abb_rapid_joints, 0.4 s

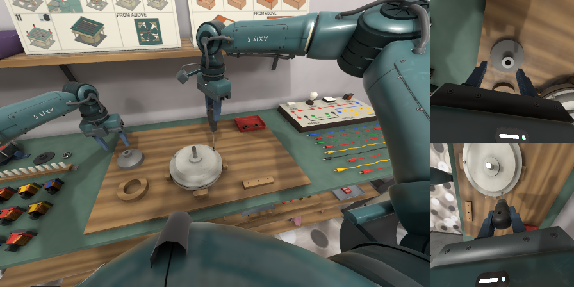R joints 114 23 -108 81 -67 85 121, 514 -101 250, 0 0 -100, 92 38 0, 31. L joints 87 37 -92 66 -91 86 -146, 583 274 120, 1 0 -100, 9 -100 0, 64. Torso joints 386. Base. Camera 109 -18 517, 70 -16 -70, -22 -98 0
T_ROB_R: MoveAbsJ [113.7,22.8,-108.3,80.7,-67.0,85.3,120.9], vmax, fine, tool0;
T_ROB_R: g_MoveTo 31.2;
T_ROB_L: MoveAbsJ [87.3,37.1,-91.6,65.8,-90.9,85.8,-146.2], vmax, fine, tool0;
T_ROB_L: g_MoveTo 63.7;
Set_torso [386.1];
Set_base [0.0,0.0,0.0];

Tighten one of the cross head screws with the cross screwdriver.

T_ROB_R: MoveAbsJ [110.1,23.7,-102.4,80.5,-71.0,89.2,71.3], vmax, fine, tool0;
T_ROB_R: g_MoveTo 21.6;
